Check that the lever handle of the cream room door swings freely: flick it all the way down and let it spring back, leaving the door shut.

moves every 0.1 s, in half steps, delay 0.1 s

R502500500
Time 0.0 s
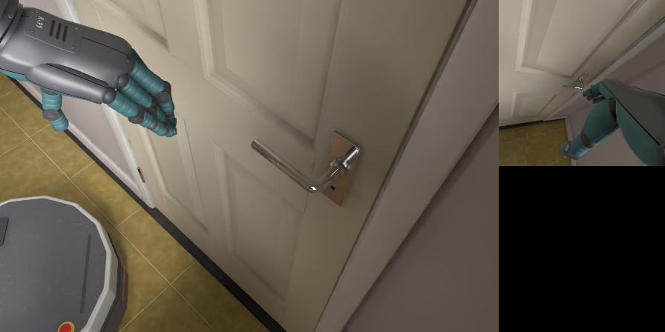C556 R464583323500600500599500512093t515490622i521603619m504605623r487605619l472601598e418547323

R504504500502496496500
R508512499503492490500
R512518499505486485500
R516522498506482479500
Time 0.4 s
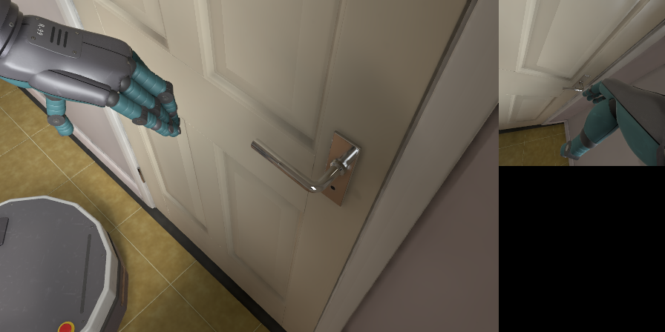C556 R465584323505600502598495517093t515490622i521603619m504605623r487605619l472601598e417549322

R518526498507478475500
R520530498507476473500
R524530498507476471500
R526530499509476471500
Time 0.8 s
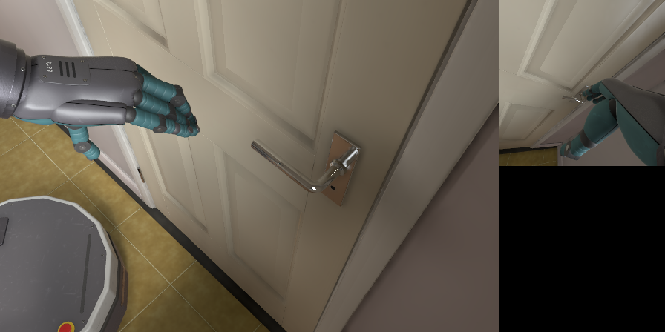C556 R469590323523597509591475532093t515490622i521603619m504605623r487605619l472602598e415559316

R526532501509478471500
R528534503509478471500
R530534503509478469500
R532534503509478469500
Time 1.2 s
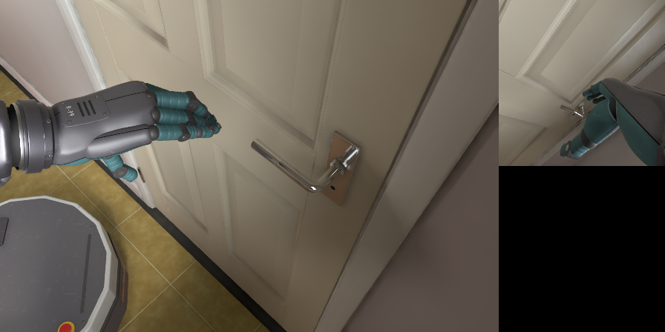C556 R476597323542589521576454545093t515490622i521603619m504605623r487605619l472602598e415573310

R535534504509480469500
R537534504509480469500
R537534506509480469500
R537534508509480469500
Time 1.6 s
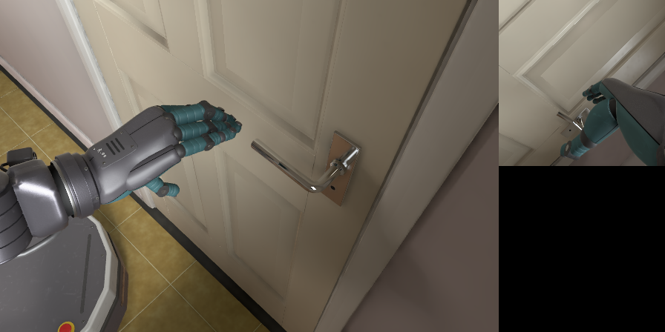C556 R484603325557575534555434552093t515490622i521603619m504605623r487605619l472602598e420588304

R537534510509482469500
R539534510509482467500
R541534512509482467500
R542534514509484467500
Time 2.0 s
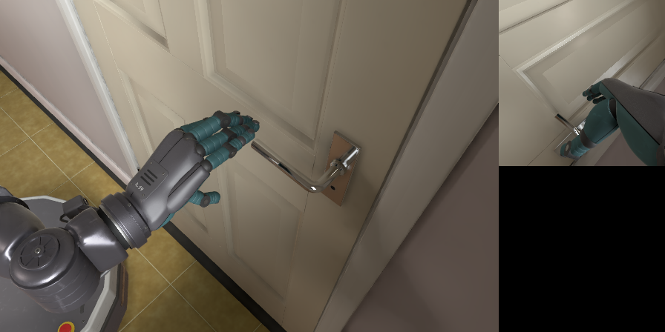C556 R492610327568556547529420553093t515490622i521603619m504605623r487605619l472602598e430603299

R542534514509484467500
R542536516509486467500
R544542521509488471500
R547550527507490475500
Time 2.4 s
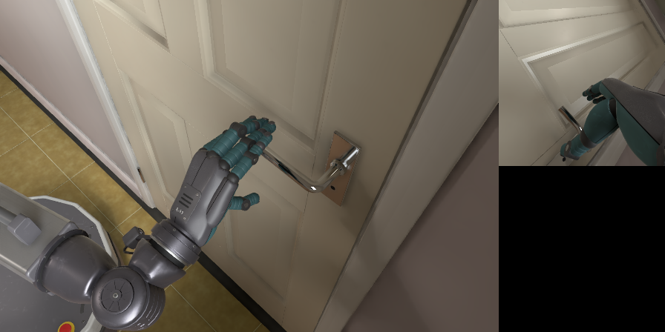C556 R502617331574534558502413549093t515490622i521603619m504605623r487605619l472602598e443619297

R542562522500492478500
R531574507490496481500
R524582496484500484500
R523586490482500484500
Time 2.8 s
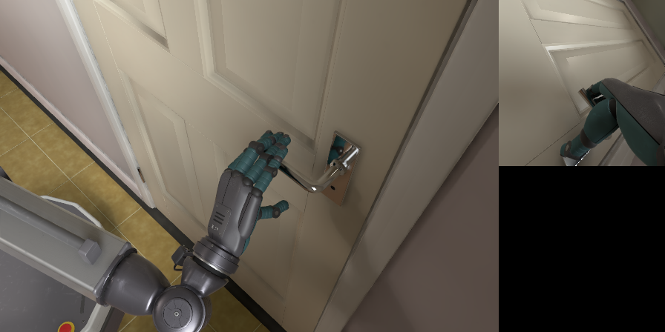C556 R509631334576523561485415551093t515490622i521607618m504605623r487605619l472602598e455635298

R525582489482500486500i500494502
R523572492485500490500i501493503
R512560501489502493500i501492503r501495502
R497554514r502492503l502497502
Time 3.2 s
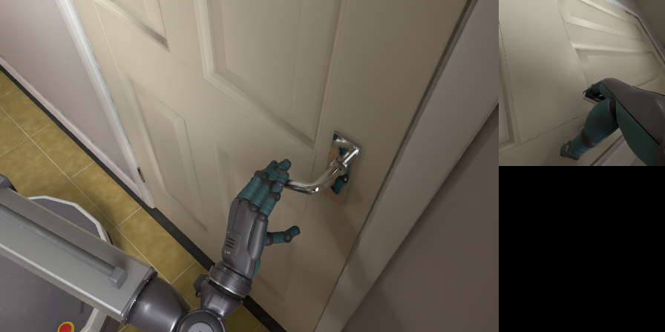C556 R513645332578520559475423559093t515490622i521606618m504605623r486614616l469606596e461648295

R483562528i501492503r502488505l505494504
R470570535r503486506l504492505
R457566527i500501500r503485506l504491506
R446554504i500503499r503482507l504491506
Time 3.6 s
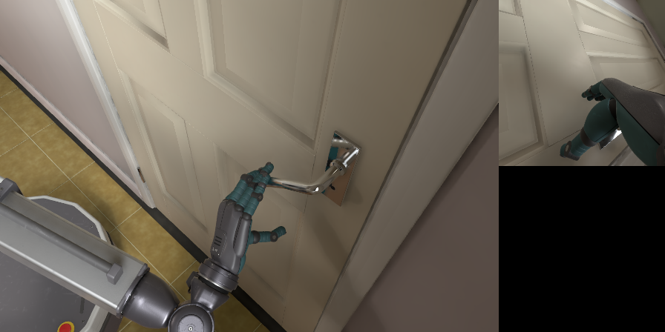C556 R506657338579520558475425561093t515490622i522600620m504605623r488608618l470607595e456657299

R435532475i500504499r500498500
R427514451r499504499l499500500
R434508445l498503499
R449504451r499504499
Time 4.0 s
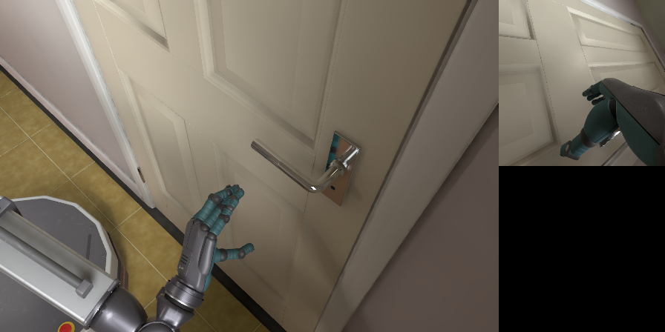C556 R492663331579521558476424561093t515490622i522603619m504605623r488603620l473599600e442663296

R468502467
R488500485
hold
hold
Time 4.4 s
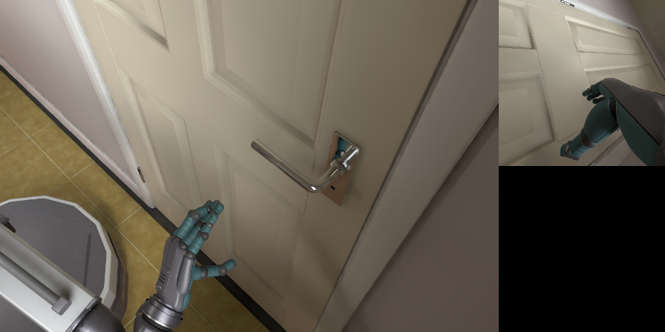C556 R486664325579521558476424561093t515490622i522604619m504605623r488605620l472601599e435663290

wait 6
R502502502
hold
hold
hold
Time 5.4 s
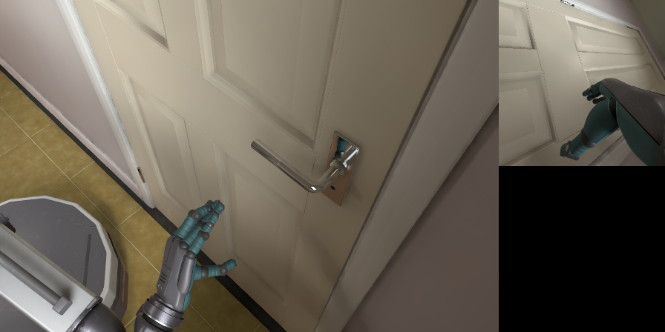C556 R486664326579522558476424561093t515490622i522604619m504605623r488605620l472601599e436663290

hold
hold
hold
hold
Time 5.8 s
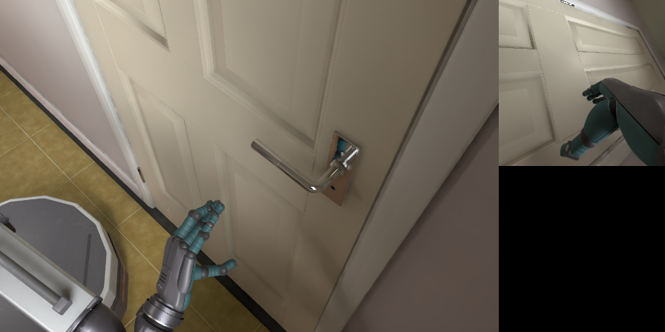C556 R486664326579522558476424561093t515490622i522604619m504605623r488605620l472601599e436663290

hold
hold
hold
hold
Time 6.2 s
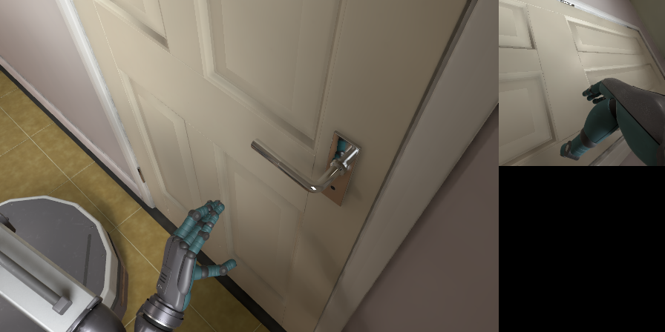C556 R486664326579522558476424561093t515490622i522604619m504605623r488605620l472601599e436663290

done
